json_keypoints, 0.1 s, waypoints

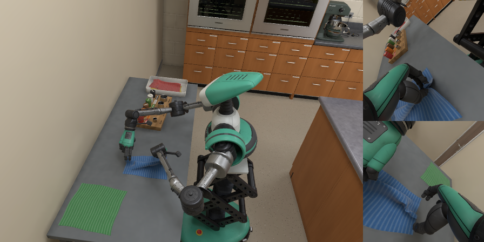R 544 99 87, 5 1 -100, 0 100 1, 70, tips 15 5 124, 24 89 125, 6 89 125, -10 40 66, -21 39 60. L 362 103 50, 4 1 -100, -1 100 1, 0, tips 14 -42 122, 24 -55 125, 6 -55 124, -10 -43 56, -22 -42 51. Base. Camera 223 1144 1190, 4 -78 -62, -99 -10 7
{"right": {"points": [538.6, 98.8, 207.0, 544.1, 54.7, 86.9, 544.3, 144.2, 87.4], "thumb": [14.7, 4.7, 124.1], "index": [23.7, 89.4, 125.3], "middle": [6.0, 89.2, 125.1], "ring": [-9.8, 40.1, 66.0], "little": [-21.3, 39.0, 59.6]}, "left": {"points": [357.4, 102.5, 169.9, 361.8, 113.4, 50.1, 362.0, 93.4, 49.9], "thumb": [14.2, -41.5, 122.4], "index": [23.7, -55.2, 124.8], "middle": [5.9, -54.9, 124.2], "ring": [-9.7, -42.5, 56.1], "little": [-21.8, -41.8, 51.3]}, "base": [0.0, 0.0, 0.000]}

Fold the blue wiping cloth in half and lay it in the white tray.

{"right": {"points": [549.8, 100.8, 204.7, 554.4, 57.7, 84.3, 555.5, 146.6, 85.4], "index": [23.7, 89.6, 125.3], "middle": [6.0, 89.4, 125.1], "ring": [-9.9, 41.1, 65.4], "little": [-21.1, 38.9, 59.6]}, "left": {"points": [369.2, 102.2, 173.4, 374.1, 113.4, 53.6, 374.2, 93.4, 53.4], "thumb": [16.5, -53.5, 117.6], "index": [22.5, -48.5, 122.6], "middle": [5.9, -49.9, 121.8], "ring": [-9.7, -41.6, 57.4], "little": [-21.3, -41.5, 51.6]}, "base": [0.2, 0.1, 0.000]}
